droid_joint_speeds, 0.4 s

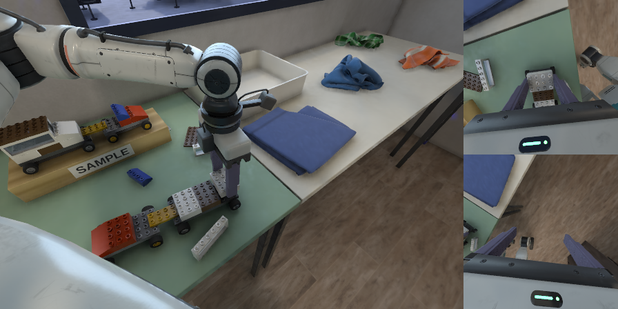R joints 132 37 -116 69 -60 104 -149, 510 -290 308, 0 0 -100, -4 -100 0, 128. L joints 100 43 -100 115 96 -85 32, 400 164 72, -1 0 -100, -63 -78 0, 63. Torso joints 273. Base. Head 24 46. Camera 143 32 462, 63 28 -73, 40 -92 0

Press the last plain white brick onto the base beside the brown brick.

[0.00, 0.00, 0.00, 0.00, 0.00, 0.00, 0.00, 0.00, -0.07, 0.01, -0.05, 0.03, -0.12, 0.06, 0.03, 0.60, 0.000, 0.000, 0.000, 0.000, 0.00, 0.00]
